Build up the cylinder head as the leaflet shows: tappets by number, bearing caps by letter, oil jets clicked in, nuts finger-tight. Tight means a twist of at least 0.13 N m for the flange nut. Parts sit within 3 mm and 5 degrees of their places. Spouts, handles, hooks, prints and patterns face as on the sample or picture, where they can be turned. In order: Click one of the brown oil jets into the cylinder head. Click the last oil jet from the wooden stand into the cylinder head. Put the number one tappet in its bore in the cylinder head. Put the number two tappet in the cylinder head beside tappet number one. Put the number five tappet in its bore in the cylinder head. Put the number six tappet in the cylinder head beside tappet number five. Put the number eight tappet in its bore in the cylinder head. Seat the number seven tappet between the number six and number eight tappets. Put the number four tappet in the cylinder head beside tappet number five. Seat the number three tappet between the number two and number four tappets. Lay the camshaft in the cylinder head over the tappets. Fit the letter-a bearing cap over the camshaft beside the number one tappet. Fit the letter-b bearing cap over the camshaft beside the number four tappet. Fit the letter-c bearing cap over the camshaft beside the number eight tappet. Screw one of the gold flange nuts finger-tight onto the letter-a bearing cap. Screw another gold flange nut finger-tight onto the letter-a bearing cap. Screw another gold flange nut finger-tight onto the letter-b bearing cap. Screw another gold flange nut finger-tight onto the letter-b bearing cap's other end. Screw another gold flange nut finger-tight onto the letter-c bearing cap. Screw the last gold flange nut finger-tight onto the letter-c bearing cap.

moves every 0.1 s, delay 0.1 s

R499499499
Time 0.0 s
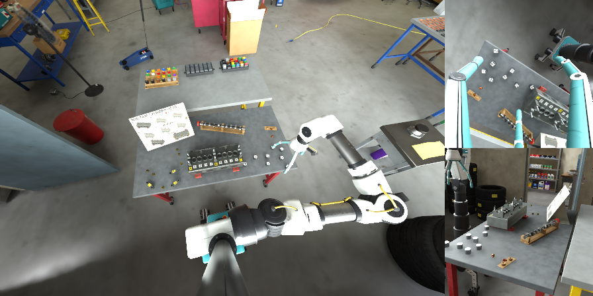C563 R596701340500600500403500477175t500404700i583548700m417548700e641642265

B502496500
B506486500
B512473500
R504501501 B517461499
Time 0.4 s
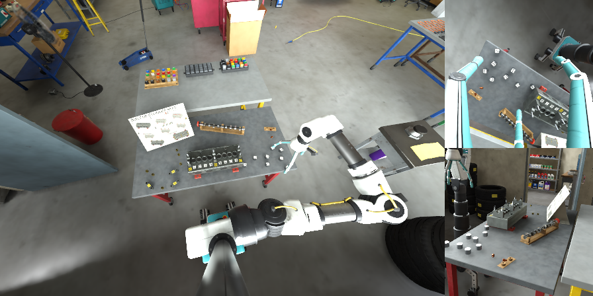C563 R598700341501600500403501477175t500404700i583548700m417548700e644642265

B521452499
B523447499
B523447499
B522452499
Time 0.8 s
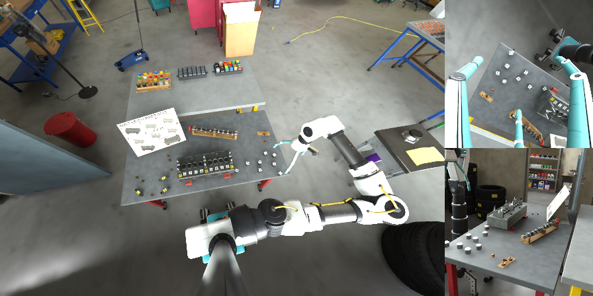C563 R599701340500600500403500477175t500404700i583548700m417548700e641642263

B518461500
B513473500
B507486500
hold
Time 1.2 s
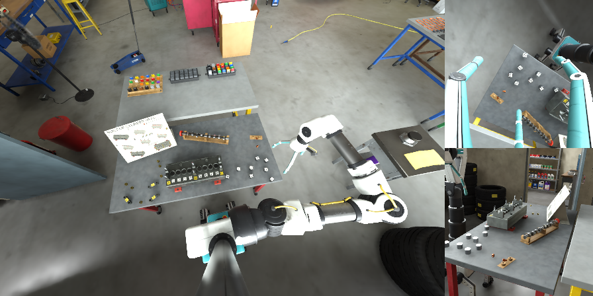C563 R593702339499600500403499477175t500404700i583548700m417548700e636642263

hold
hold
hold
hold
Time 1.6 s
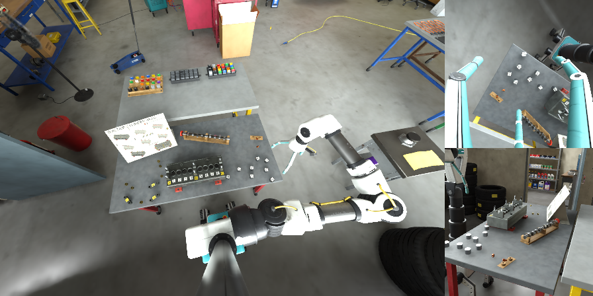C563 R595700339500600500403500477175t500404700i583548700m417548700e641642266

hold
hold
hold
hold
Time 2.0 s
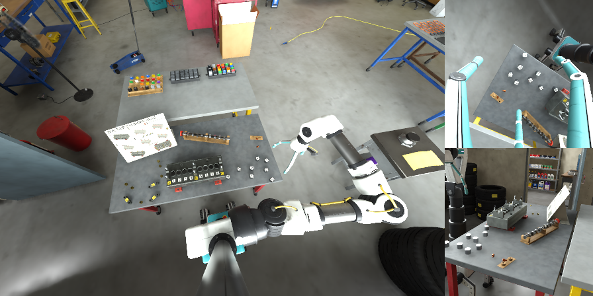C563 R596701340500600500403500477175t500404700i583548700m417548700e641642265

hold
hold
R498499500
R495501501
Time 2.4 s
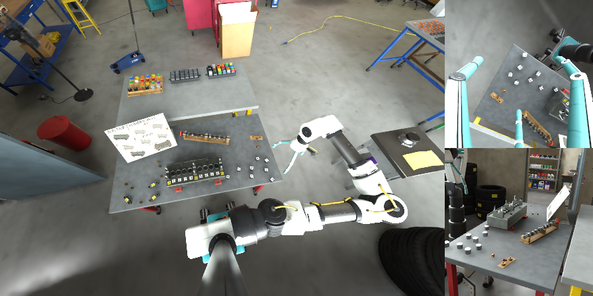C563 R596701340500600500403500477175t500404700i583548700m417548700e641642265

R490504504500499501500
R484507508499499501500
R478509512499498501500
R471512515498497501500
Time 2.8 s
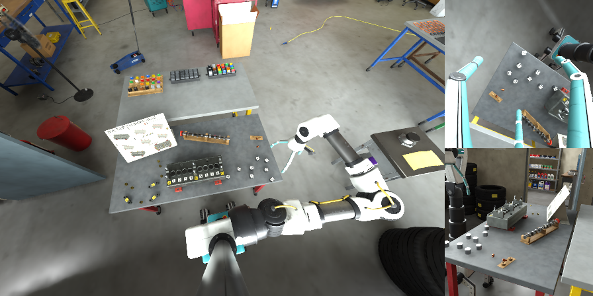C563 R593703342499600499403499476175t500404700i583548700m417548700e641643268

R465514517498497502500
R458515518498496502500
R452516519499496502500
R445517520499495502500
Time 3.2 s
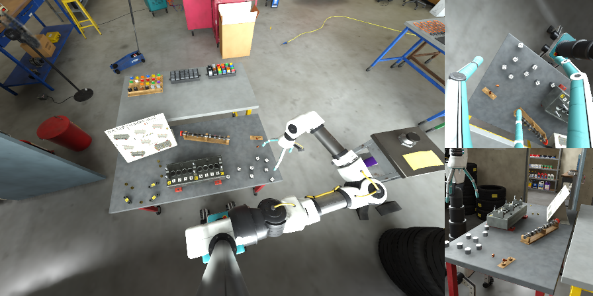C563 R581708347497600497404497473175t500404700i583548700m417548700e639649280

R440517519498494502500e479525555
R435517517498494501500e473522558
R430515515499494501500e469520557
R427513512500494500500
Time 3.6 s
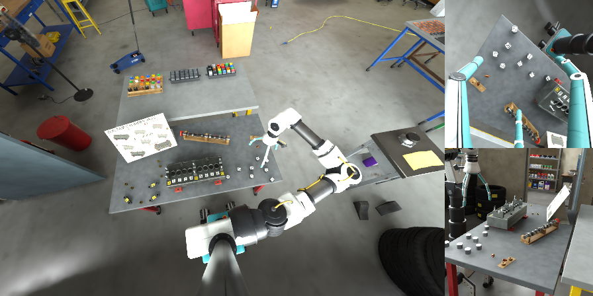C563 R562714353496600494406494467175t500404700i583548700m417548700e632658299

R424511508500493500500
R423510504501493500500
R423508501501493500500
R425507497502493499500
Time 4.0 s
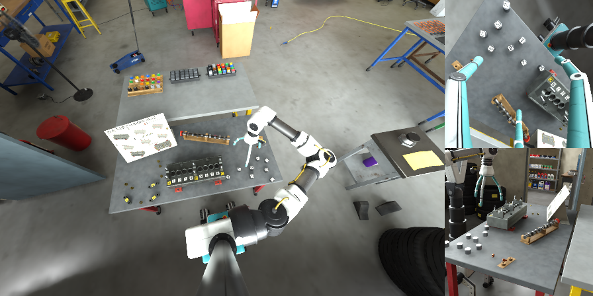C563 R538718356497600494409494460175t500404700i583548700m417548700e618665319

R427504494502493499500
R431503490502493499500
R435501488502494499500
R441500486503495499500
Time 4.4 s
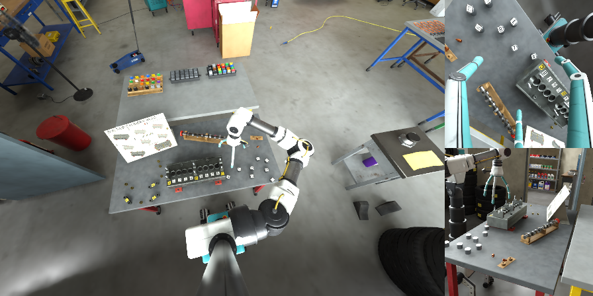C563 R515720355499600495412497452175t500404700i583548700m417548700e600670335

R447500486503495500500
R454499486503496500500
R461498487502496500500
R469498489502497500500
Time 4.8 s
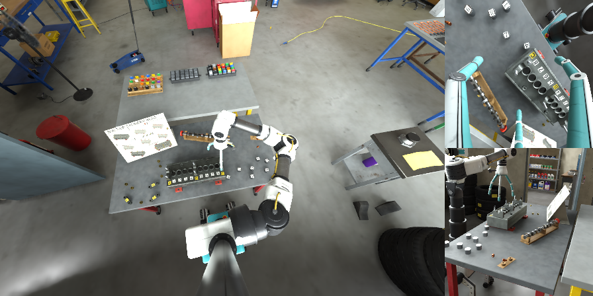C563 R498720351500600498415499448175t500404700i583548700m417548700e584671343

R477499491
R486499493501499500500
R492499495
hold
